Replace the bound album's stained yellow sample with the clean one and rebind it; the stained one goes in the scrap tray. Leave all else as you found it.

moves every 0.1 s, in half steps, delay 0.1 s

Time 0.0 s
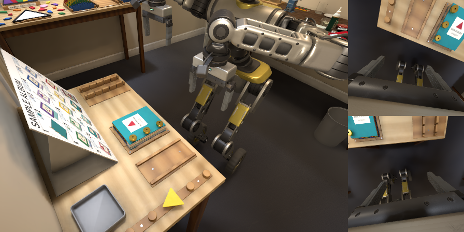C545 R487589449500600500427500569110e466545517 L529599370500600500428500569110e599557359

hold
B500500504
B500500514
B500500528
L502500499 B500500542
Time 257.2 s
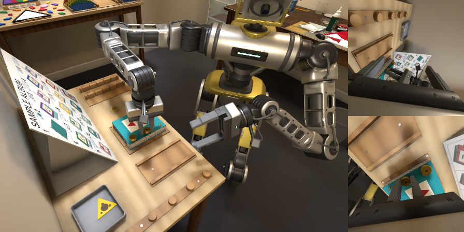C545 R481635367500600500406500465024e445579430 L518611343409529472475405481110e629634354

R498500501500528500500
R498500501500576500500
R498500501500610500500
R497500499500622500500
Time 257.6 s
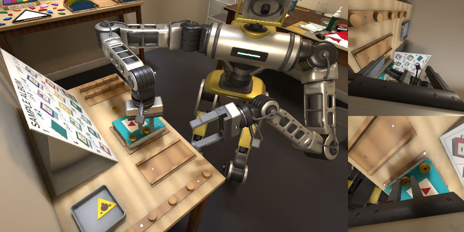C545 R481635367500600500400500499024e445579430 L518611343408529472476405481110e629634354

R497500499500624500500e501498497
R498500501500624500500
R498500501500624500500
R498500501500624500500
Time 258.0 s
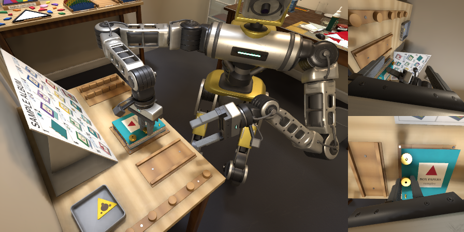C545 R481635367500600499437500577024e444579430 L518611343408529472476405481110e629634354

R498500501500624500500e502496499
R498500501502624499500
R498500501502624499500
R498500501500624500500
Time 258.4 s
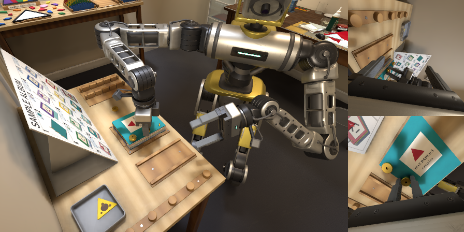C545 R481635367500600500521500598024e445579430 L518611343409529472475405481110e629634354

R498500501500624500500e502494499
R498500501500622500500
R498500501502622499500
R498500501502624499500
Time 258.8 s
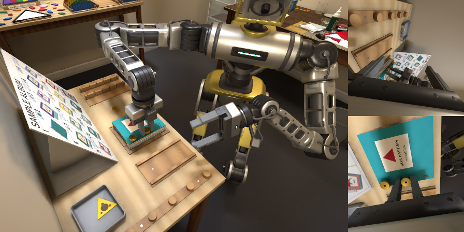C545 R481635367500600499589500545024e444578430 L518611343408529472476405481110e629634354

R498500501502624499500
R498500501500624500500
R498500501500622500500e502494499
R498500501502622499500
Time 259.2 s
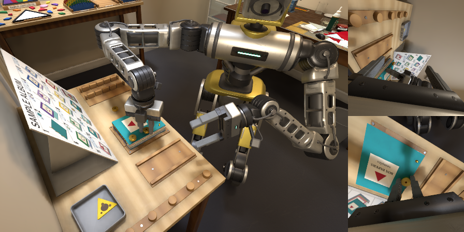C545 R481635367500600499591500458024e445579430 L518611343408529472476405481110e629634354

R498500501502624499500
R498500501500624500500
R498500501500622500500
R498500501500622500500e501496502
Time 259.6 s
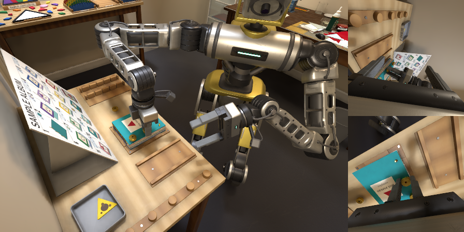C545 R481635367500600500524500403024e445579430 L518611343408529472476405481110e629634354

R498500501500624500500
R498500501500624500500
R498500501500596500500
R498500501500548500500
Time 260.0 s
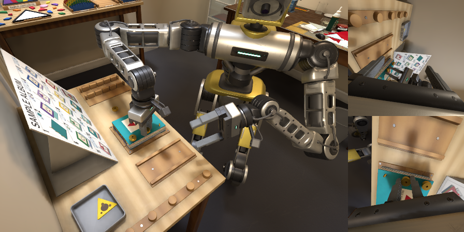C545 R481635367500600499440500420024e444579430 L518611343409529472476405481110e629634354

hold
hold
R498500501502500499510
R498500501502500499507
